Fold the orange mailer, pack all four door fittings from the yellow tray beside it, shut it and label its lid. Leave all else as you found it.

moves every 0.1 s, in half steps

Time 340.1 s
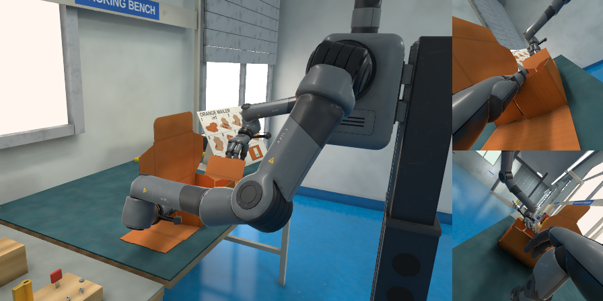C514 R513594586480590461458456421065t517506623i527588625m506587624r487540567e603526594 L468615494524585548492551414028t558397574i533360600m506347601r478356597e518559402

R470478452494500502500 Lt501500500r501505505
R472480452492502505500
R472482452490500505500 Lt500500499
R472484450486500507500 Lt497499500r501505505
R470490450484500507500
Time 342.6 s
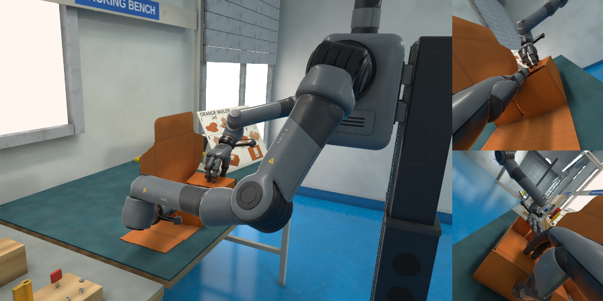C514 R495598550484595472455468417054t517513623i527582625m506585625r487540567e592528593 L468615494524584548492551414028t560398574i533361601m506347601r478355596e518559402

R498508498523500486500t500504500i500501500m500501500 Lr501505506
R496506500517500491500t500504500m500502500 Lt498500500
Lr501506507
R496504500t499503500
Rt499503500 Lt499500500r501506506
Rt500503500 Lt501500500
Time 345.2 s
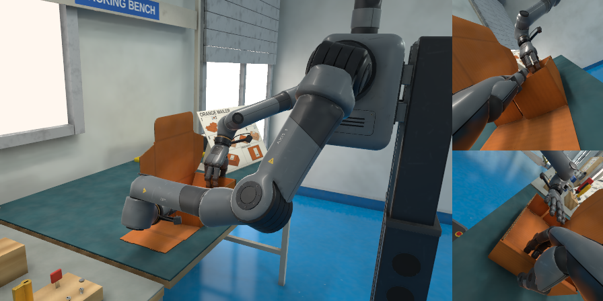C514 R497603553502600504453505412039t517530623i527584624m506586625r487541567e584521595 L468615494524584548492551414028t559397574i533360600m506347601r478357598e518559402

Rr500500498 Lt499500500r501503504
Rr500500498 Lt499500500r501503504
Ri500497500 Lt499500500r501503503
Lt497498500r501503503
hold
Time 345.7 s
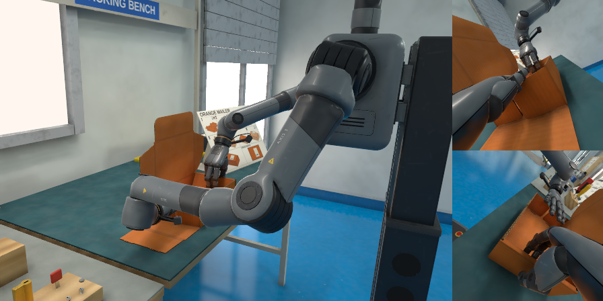C514 R497603553502600504453505412035t517533622i527583624m506584624r487541564e584521595 L468616494524585548492551414028t560397574i533360600m506347601r478357598e518559402

Lr500501502
Ri500497500 Lt497499501
Lr501503504
R498504504498500500500 Lt498500501r501504505
R498504506490500505500 Lt497499500
R499502508481500509500t500501500i500497500 Lt499500500
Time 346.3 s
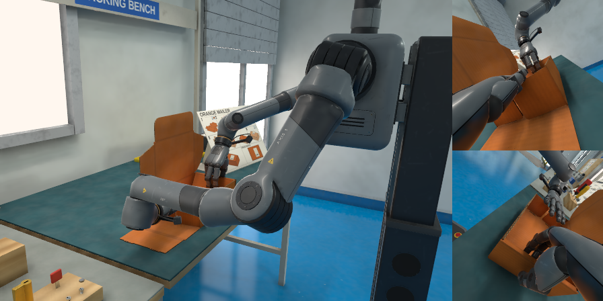C514 R497603553500600501453501412034t517533622i527583625m506584624r487541564e585521595 L468615494524584548492551414027t557397574i533360600m506347601r478355596e518559402

R501500508477500512500m500498500 Lt499500500
R501500508475500514500
R499502508475500514500i500496500m500497500
R499502508475500512500 Lt499499500r501505505
R499500508477500512500t500501500
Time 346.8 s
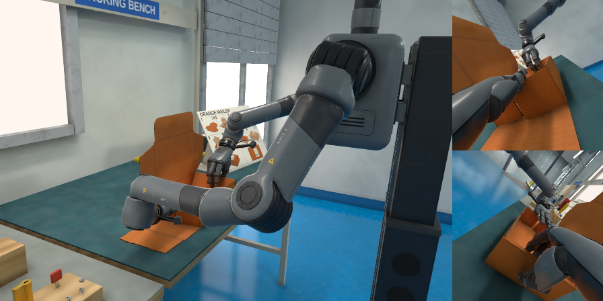C514 R497603553489597479454476414032t517534622i527582625m506583624r487541564e591526594 L468615494524584548492551414027t557396574i533360600m506347601r478356597e518559402

R499500508475500514500 Lt501500500r501504505
R499502508475500514500i500496500m500498500 Lr501504505
R499502508475500512500m500498500 Lt499500501r501504505
R499502510477500512500t500501500 Lr501504505
R499502508479500512500i500496500m500497500e503524486
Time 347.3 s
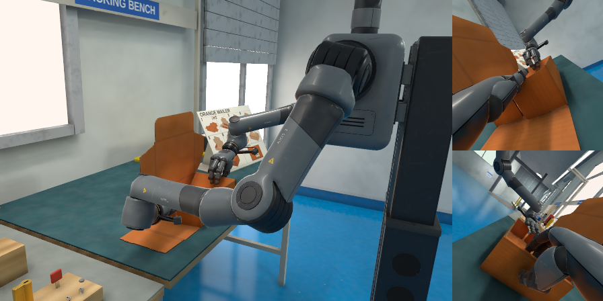C514 R497603554478588458459453422031t517535622i527581625m506582624r487541564e594535590 L468615494524584548492551414027t558397574i533360600m506347601r478356597e518559402

R498502506486502507500t500502499r500500499e501512492
Rt500503499i500495500m500496500 Lt499500500r501504504
Rt500504499i500494499m500496499r500500499 Lt501501500r501504504
Rt500504499m500495499r500500499 Lt500501500r501504504
Rt500505499i500494500m500495499 Lt501500500
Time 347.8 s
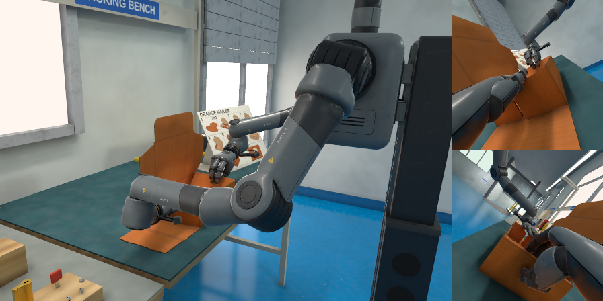C514 R497603554475585454460447425026t517537622i527579625m506580624r487541563e594536589 L468615494524584548492551414027t557397574i533360600m506347601r478357598e518559403

Rt501506498i499493499m500495499r500501499 Lt502501500i500500499
Rt501507498m500494499 Lt501500500r501503504
Rt501507498i499492499m500493499r500500499 Li500500499
Rt501508497i499492499r500500499 Lt499500500i501496494r501503504
R496500504502500500500t501509496i499492499m500493498 Lt499500500
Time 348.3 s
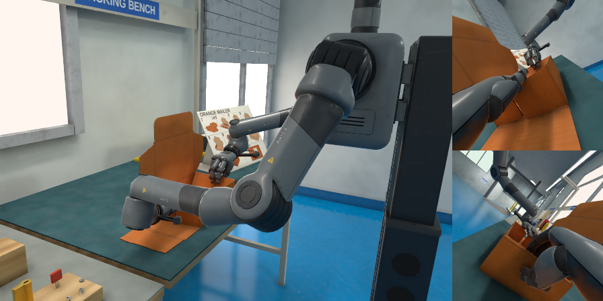C514 R498603554475585454460448425021t517540621i526577624m506578624r487541561e594536589 L468615494524584548492551414026t558397574i533362602m506347601r478355597e518559403

R494500500514500493500t501511496i499491499m500493498r500500499
R494498498525500486500m500493498 Lt502500500
R494500496531500484500t501511496i499492499m500493499r500500499
R494500496531500484500t502513496i499492499 Lt500500501
R494502494529500484500t502514495i500492499m500494499r500501499 Lt500500501
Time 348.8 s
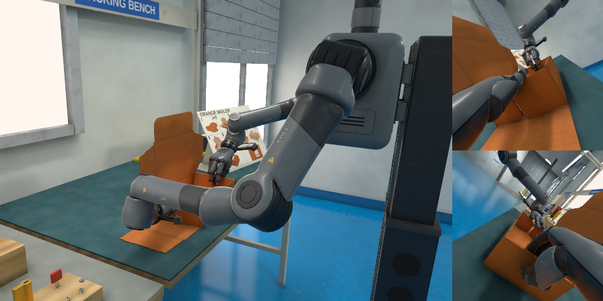C514 R497603554485594471455467417014t517542621i526572624m506573623r487541560e592528593 L468615494524585548492551414027t559397574i533360600m506347601r478355596e518559403

R494502494529500484500t502515494i500492499m500494499r500501498e473460514
R494504494531500484500t501513495i500494499m500495499r500501498 Lt501500500
R494506494527500484500t501508497i500497499m500499500r500501498 Lt501500500
R494508498515500491500t501504499i500499500m500501501 Lr501505505
Rt500502500i500501501m500503502r500500499 Lt501501500
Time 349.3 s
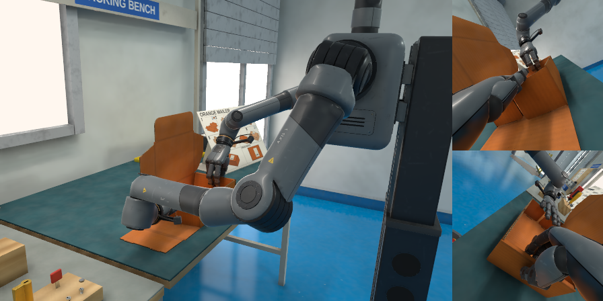C514 R497602553498600496453496412014t517541622i526571624m506572623r486543557e586520596 L468615494524584548492551414027t559397574i533360600m506347601r478356597e518559403

Rt500501500i500501501 Lt501500500r501504505
Rt499499500i500501500m500502501r500499501 Lt499500500r501504505
Rt499499500r500499503 Lr501504504
R498506500t500505498i500498499m500499499r500499504 Lr501504505
Rt502516494i500493499m500493498 Lt499500500
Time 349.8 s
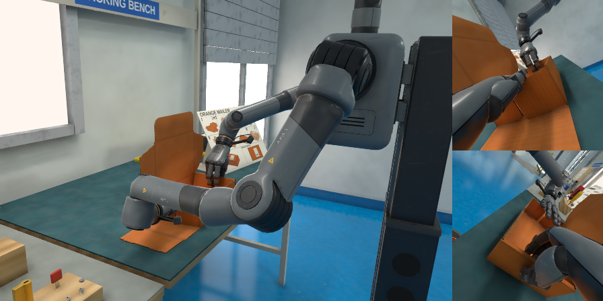C514 R497602553498600497453496412018t517539623i526574624m506575624r487542560e585520595 L468615494524584548492551414027t557396574i533360600m506347601r478357598e518559402

Rt504525488i499487498m500488497r500500499 Lr501503504
Rt504526487i499486497m500488496 L500518498r501504505
Rm500488497r500501497 Lr501504504
Lt501500500r501505505
Lr501504504
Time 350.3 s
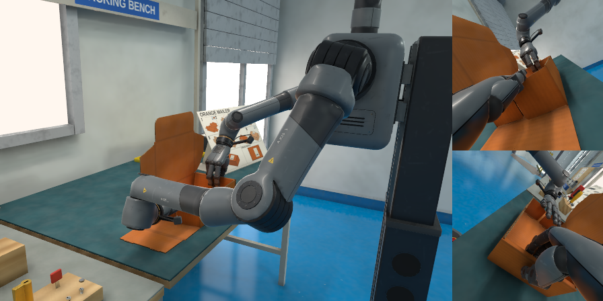C514 R497603553498600497453496412013t516543622i526571624m506572624r487542558e586520595 L468616494524584548492551414027t556396574i533360600m506347601r478356597e518559402

Lr501503504
Lr501504504
R496504500496500500500 Lt501501501r501503504
R498502502488500507500
R498502504481500511500 Li500501500r501503504
